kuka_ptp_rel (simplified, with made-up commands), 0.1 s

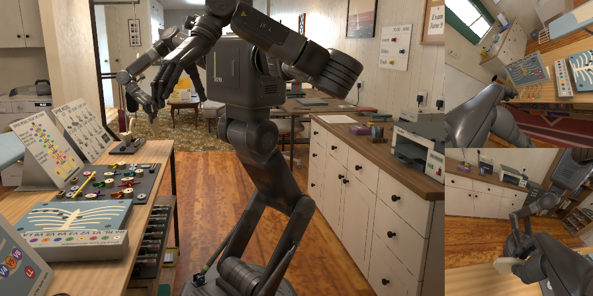R joints 27 107 -69 87 126 -90 -137, 74 -584 963, -24 -10 -97, -40 92 0, 4, tips 14 34 124, 27 51 125, 5 55 125, -10 43 56, -22 42 51. L joints 72 69 -45 112 72 -91 35, 426 358 1179, -1 1 -100, -100 0 1, 96, tips 15 12 123, 21 -106 124, 4 -106 125, -13 -107 122, -28 -104 102. Torso joints 366. Base. Camera 822 1084 1297, -55 -79 -27, -82 58 -2

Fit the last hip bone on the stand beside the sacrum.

R: PTP_REL {A1 0.00, A2 -0.14, A3 0.17, A4 -0.07, A5 -0.08, A6 -0.15, A7 0.18}
R: GRIP(0.0)
L: PTP_REL {A1 -0.01, A2 -0.16, A3 -0.07, A4 -0.25, A5 -0.09, A6 0.02, A7 -0.12}
SET_base({forward -13.2, left -14.8, turn_left 2.53})
